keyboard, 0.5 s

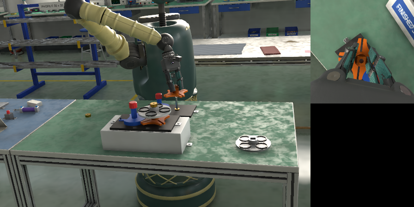R 49 589 1823, 15 91 -39, -94 1 -35, 31. Base. Camera 721, -3 34 94, 100 9 0

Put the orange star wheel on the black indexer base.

> f23 s1 x9
